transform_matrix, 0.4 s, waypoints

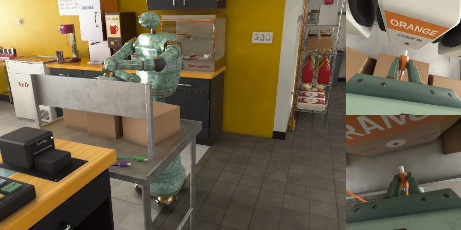R 331 110 68, 23 13 -97, 41 -91 -2, 23. L 653 266 264, 51 22 -83, 40 -92 0, 23. Base. Camera 1542 1885 750, -63 -70 -33, -74 67 -2
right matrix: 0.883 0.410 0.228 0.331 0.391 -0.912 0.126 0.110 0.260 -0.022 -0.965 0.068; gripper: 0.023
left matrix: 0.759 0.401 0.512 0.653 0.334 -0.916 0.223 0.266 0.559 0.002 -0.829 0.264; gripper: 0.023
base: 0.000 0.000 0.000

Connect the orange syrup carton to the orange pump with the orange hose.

right matrix: 0.882 0.411 0.232 0.338 0.391 -0.911 0.128 0.115 0.264 -0.023 -0.964 0.068; gripper: 0.000
left matrix: 0.758 0.400 0.516 0.657 0.334 -0.916 0.221 0.267 0.561 0.005 -0.828 0.264; gripper: 0.000
